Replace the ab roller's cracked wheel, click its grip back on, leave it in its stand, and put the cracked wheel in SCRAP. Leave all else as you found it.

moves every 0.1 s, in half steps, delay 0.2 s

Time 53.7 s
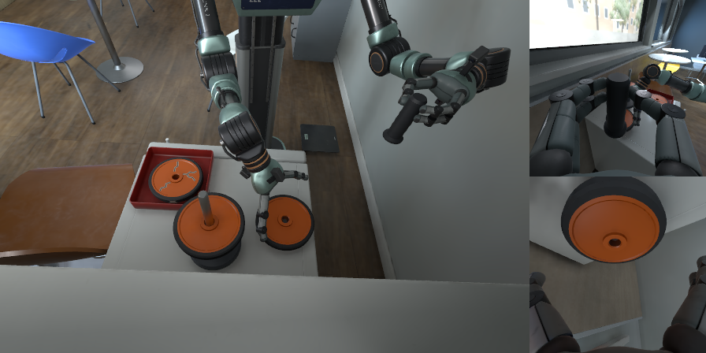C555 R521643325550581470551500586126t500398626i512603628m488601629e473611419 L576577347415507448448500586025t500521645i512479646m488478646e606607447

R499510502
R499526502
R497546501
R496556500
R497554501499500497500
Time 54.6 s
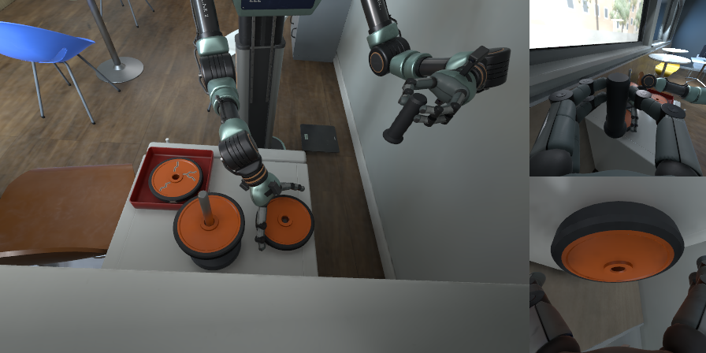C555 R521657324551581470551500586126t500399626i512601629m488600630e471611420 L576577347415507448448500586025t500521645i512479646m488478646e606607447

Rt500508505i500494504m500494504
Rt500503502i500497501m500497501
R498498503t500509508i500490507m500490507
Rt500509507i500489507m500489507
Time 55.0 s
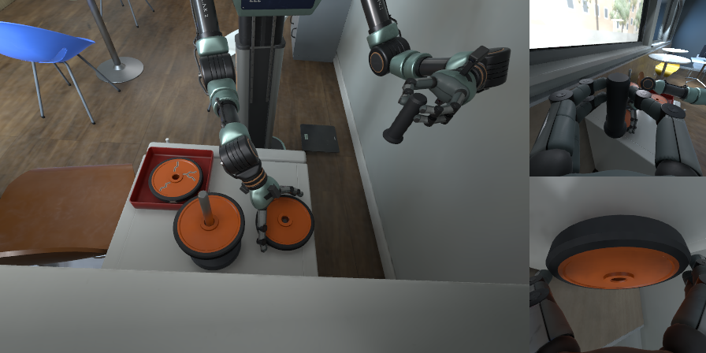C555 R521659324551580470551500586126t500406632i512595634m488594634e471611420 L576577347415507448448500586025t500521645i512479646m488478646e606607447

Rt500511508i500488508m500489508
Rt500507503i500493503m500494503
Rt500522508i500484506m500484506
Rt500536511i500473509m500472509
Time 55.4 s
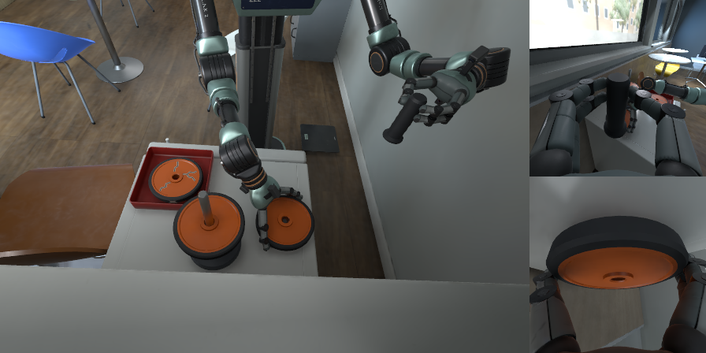C555 R521659325551580470551500586126t500412638i512587639m488587639e471612420 L576577347415507448448500586025t500521645i512479646m488478646e606607447

Rt500537511i500473509m500470509
Ri500473510m500470510
Ri500472510m500469510
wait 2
R499484502
R499464502500498500500
R500432500500494500500
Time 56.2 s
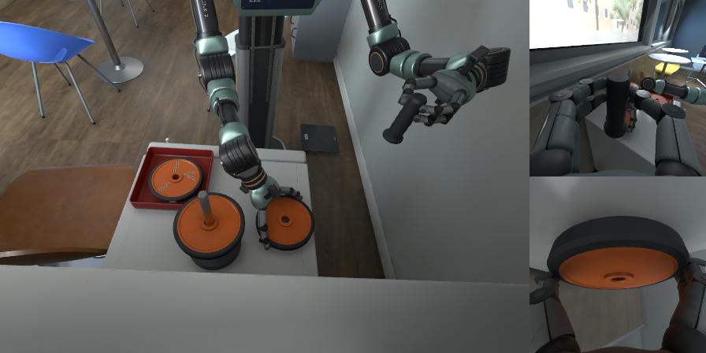C555 R521659324551580470551500586126t500416639i512585639m488586639e471611420 L576577347415507448448500586025t500521645i512479646m488478646e606607447

R502408501500488500500
R503390499498482499500
R504384500498480499500
R507384499500480500500
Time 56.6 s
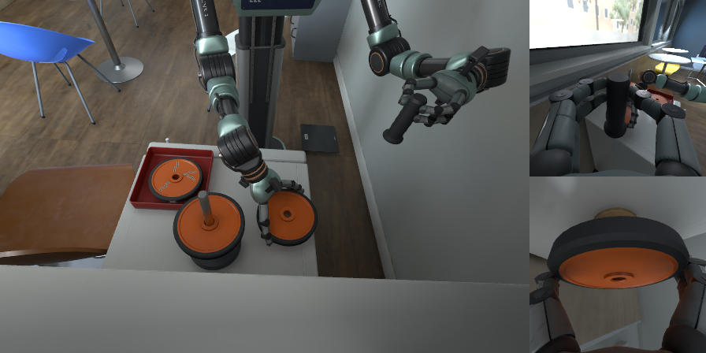C555 R521648324552581472548499588126t500416639i512585639m488586639e472610418 L576577347415507448448500586025t500521645i512479646m488478646e606607447

R507382499500480500500
R509384500500480500500
R509386500500482500500
R509386500500482500500
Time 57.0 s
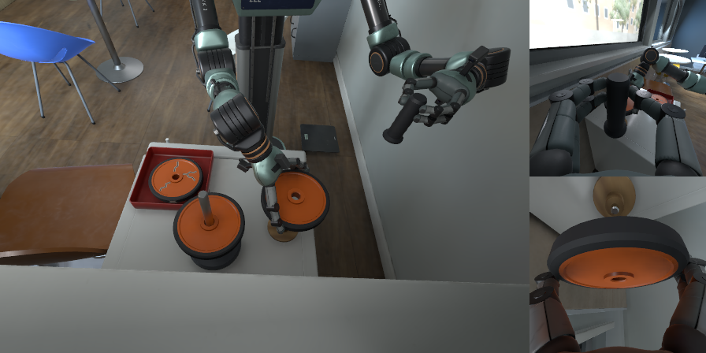C555 R523625324556581480535500594126t500416639i512585639m488586639e473602410 L576577347415507448448500586025t500521645i512479646m488478646e606607447

R507390499500482500500
R504404500500484500500
R503424502500488500500
R501450503500492500500
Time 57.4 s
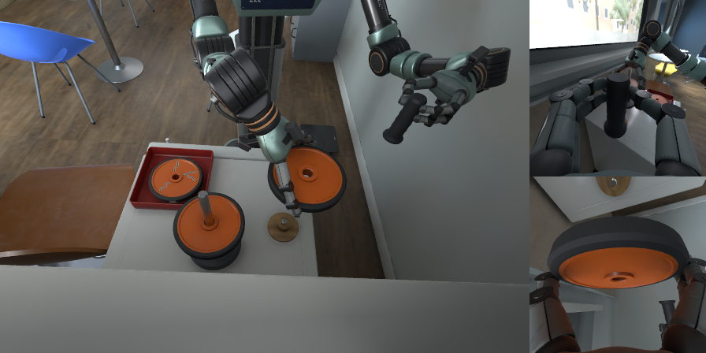C555 R525602324558581487522500598126t500416639i512585639m488586639e474589402 L576577347415507448448500586025t500521645i512479646m488478646e606607447

R501464503
R499482502500498500500
hold
hold
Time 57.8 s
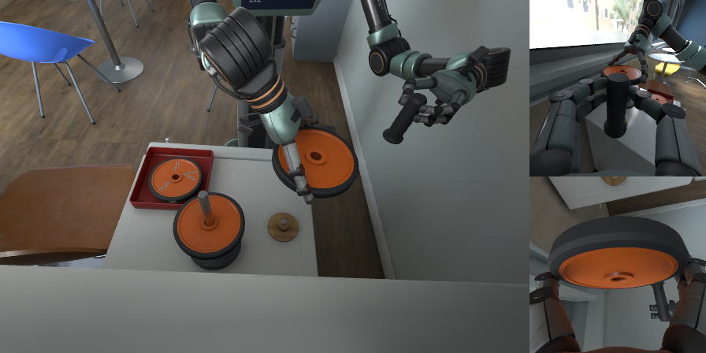C555 R526591324558581491516500599126t500416639i512585639m488586639e475580398 L576577347415507448448500586025t500521645i512479646m488478646e606607447

R498498503
hold
hold
Ri500473509m500468510 B502497495
B507490481
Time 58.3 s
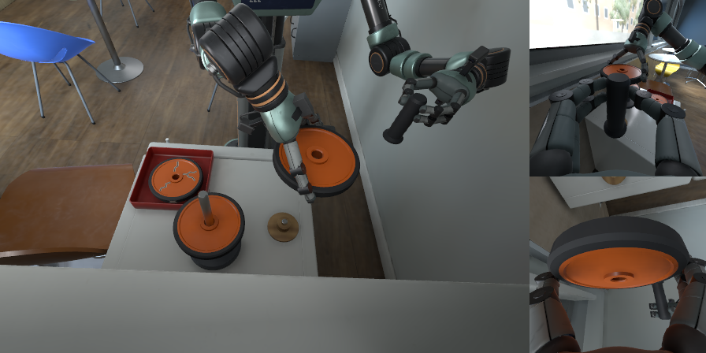C555 R526590324558581491515500599126t500416639i512585639m488586639e475580398 L576577347415507448448500586025t500521645i512479646m488478646e606607447

Lt500468483 B513480463
B518471448
B520467443
B519469446
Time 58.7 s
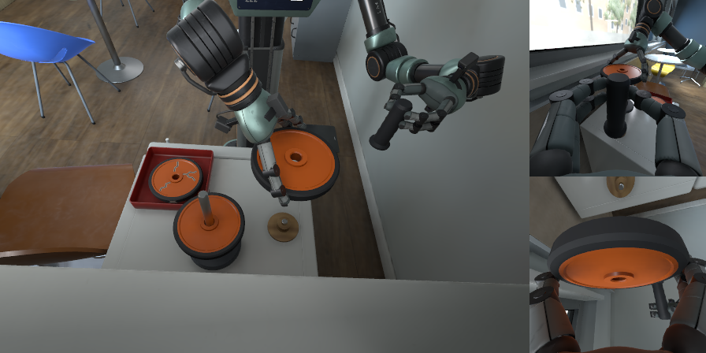C555 R511590319557581487522500598126t500416639i512585639m488586639e466579397 L563577340411506454454500589025t500521645i512479646m488478646e600607439

B515477459
B507489479
hold
hold
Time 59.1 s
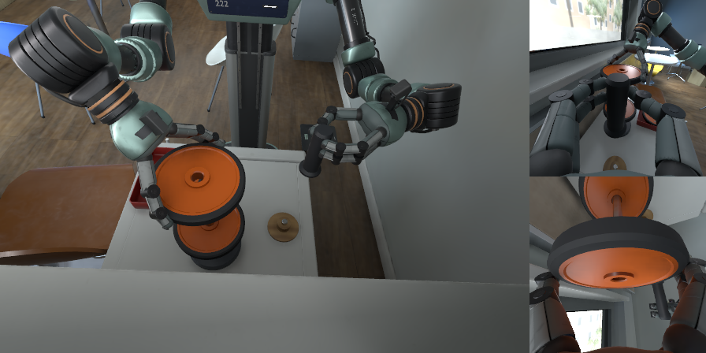C555 R472591310556580480535499594126t500416639i512585639m488586639e441580394 L526577323406508467467500594025t500521645i512479646m488478646e580607417

hold
hold
hold
hold
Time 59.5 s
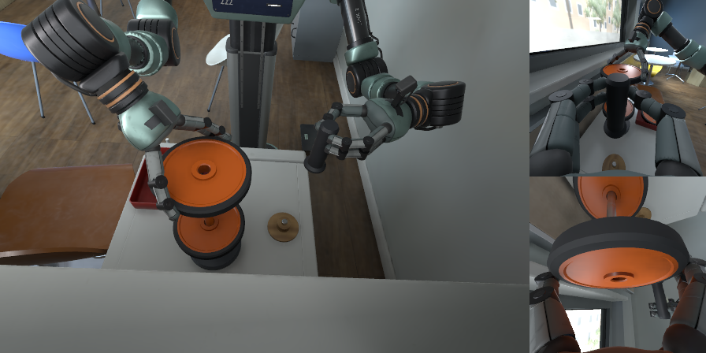C555 R477590312555581479535500594126t500416639i512585639m488586639e440580395 L530576325406506467467500594025t500521645i512479646m488478646e579607416

hold
R504494509498500499500
Rt500534510m500467510
hold
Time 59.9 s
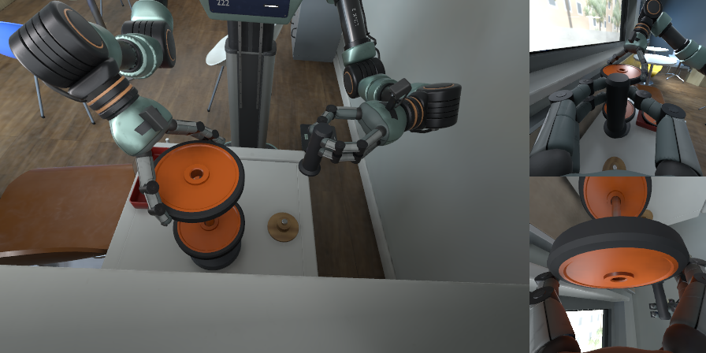C555 R474591311555581479535500593126t500416639i512585639m488586639e439580395 L528577324406507467467500594025t500521645i512479646m488478646e579607416

R496504502
R496518502
R496528502
R498526503
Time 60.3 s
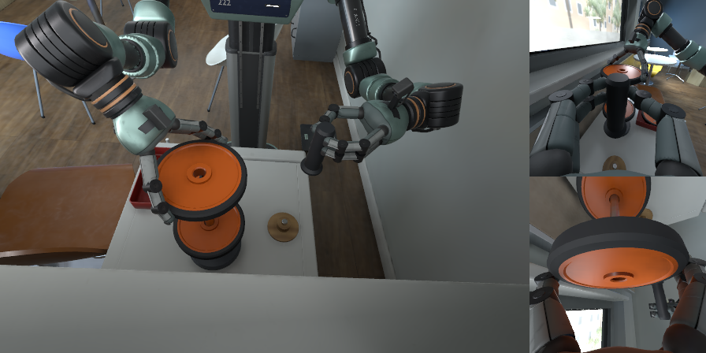C555 R475591312555581479535500594126t500415639i512584639m488585639e440580395 L529577324406507467467500594025t500521645i512479646m488478646e579607416

R500516504
R500508504
hold
hold
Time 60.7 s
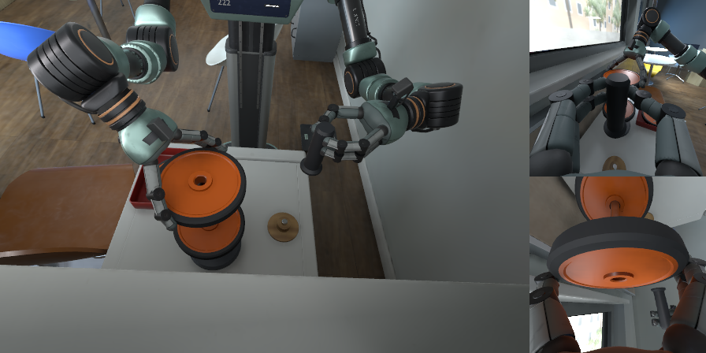C555 R475597312555581479535500594126t500415639i512584639m488585639e439583396 L528577324406507467467500594025t500521645i512479646m488478646e579607416

hold
hold
R497496505
R495496504
R495496504
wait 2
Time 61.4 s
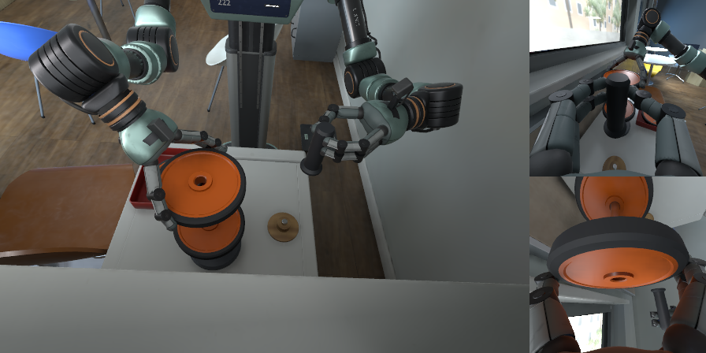C555 R474597312555581479535500593126t500415639i512584639m488585639e439584396 L528577324406507467467500594025t500521645i512479646m488478646e579607416

R499506502 L484498500
R498516499 L466498495
R497526498 L438500488
R496530500 L414502481
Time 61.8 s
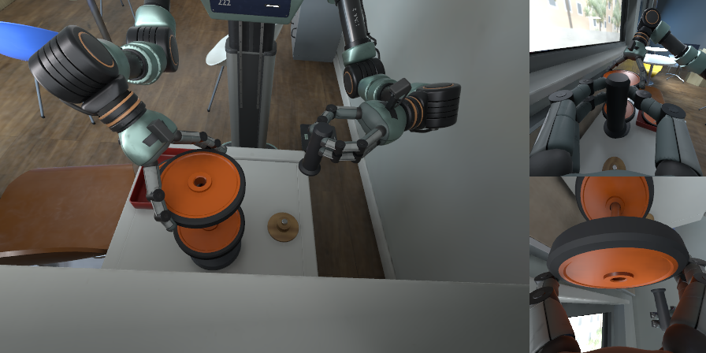C555 R474598311555581479535500594126t500415639i512584639m488585639e439584396 L527577324406507467467500594025t500521645i512479646m488478646e578607416

R496536502 L399502479
R497546505 L397502478
R500564504i500474509m500466510 L397502478
R500578504 L400502478
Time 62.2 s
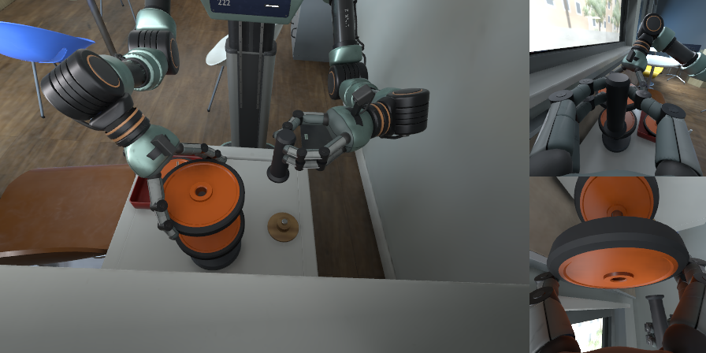C555 R474605311555581479535500594126t500415639i512584639m488585639e439586397 L509578319406507467467500594025t500521645i512479646m488478646e565607412

R500580504 L403500480
R500576504 L410502481
R500558504 L426500485
R500546504 L440500489
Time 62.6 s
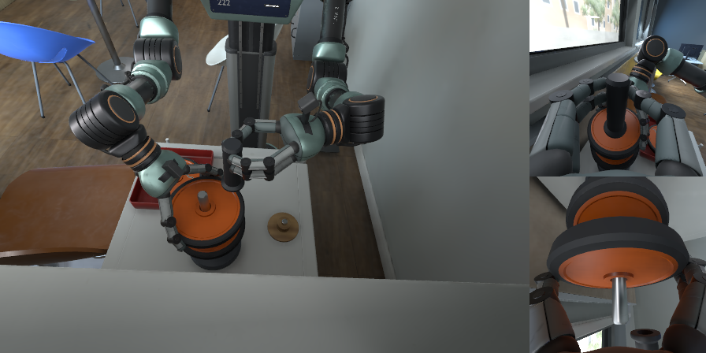C555 R474621311555581479535500594126t500415638i512584639m488585639e439592401 L489579314406507467467500595025t500521645i512479646m488478646e549605408

R500528504 L460500493
R501518503 L476500498
R501506503 L490498501
hold
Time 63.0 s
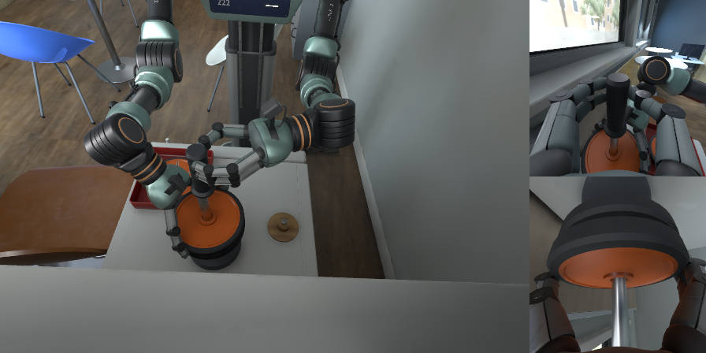C555 R474631311556580479535500594126t500415638i512584639m488585639e439595403 L477579312406507467467500594025t500521645i512479646m488478646e540601406

hold
hold
L502510501
L502520501
L502530501
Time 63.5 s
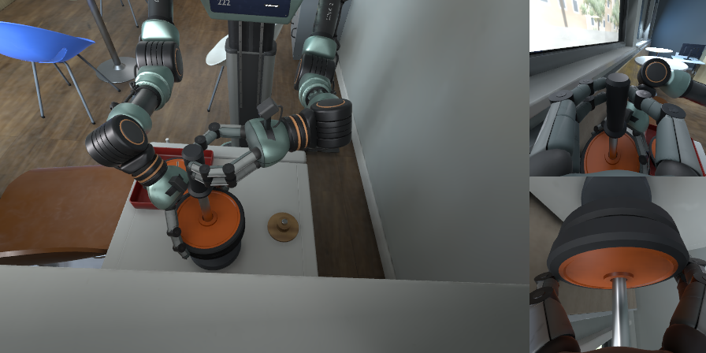C555 R474631311556580479535500594126t500415638i512584639m488585639e439595403 L477579312406507467467500594025t500521645i512479646m488478646e539601406

L501534503
L501548503
L501560503
L501574503
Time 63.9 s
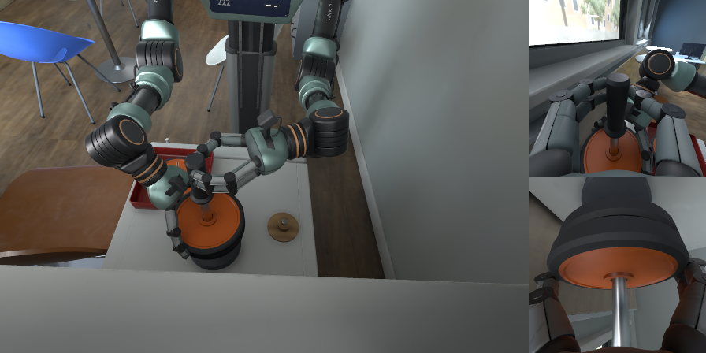C555 R474631311556581479535500593126t500415638i512584639m488585639e439595402 L477585311406507467467500594025t500521645i512479646m488478646e539602407

L501578503
L500572504
L501560503
L501548503
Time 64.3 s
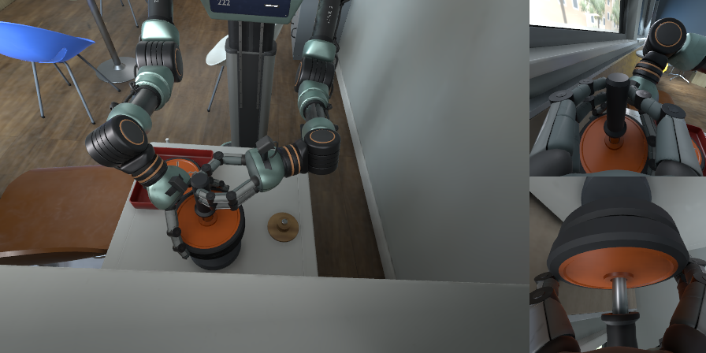C555 R474631311556580479535500594126t500415639i512584639m488585639e439595402 L477599311406507467467500594025t500521645i512479646m488478646e540605410

L501540503
L502546505
L502554504t500467482i500527489m500527489
L504554500
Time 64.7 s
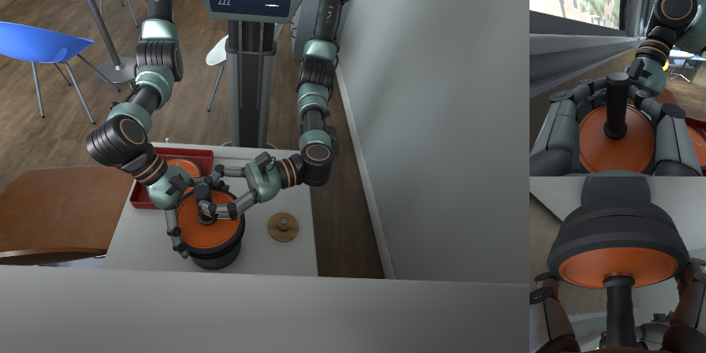C555 R474631311555581479536500593126t500415638i512584639m488585639e439595402 L477607311406505467467501594025t500521645i512479646m488478645e541605410

L504552500
hold
hold
L507530504
